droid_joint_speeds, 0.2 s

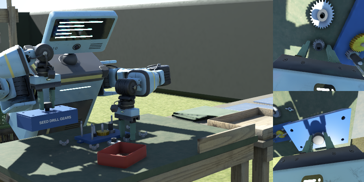R joints 146 62 -82 123 116 -106 67, 386 -274 179, -1 1 -100, 0 -100 -1, 35. L joints 128 19 -94 96 95 -88 -13, 499 38 22, 0 1 -100, -100 1 0, 56. Torso joints 320. Base. Camera 1896 -1137 490, -74 65 -15, 66 75 -2

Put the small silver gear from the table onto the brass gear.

[0.03, -0.01, 0.01, -0.02, 0.02, -0.02, 0.00, 0.77, -0.02, 0.00, -0.02, -0.01, -0.03, 0.03, 0.00, 0.49, -0.014, 0.000, 0.000, 0.00]
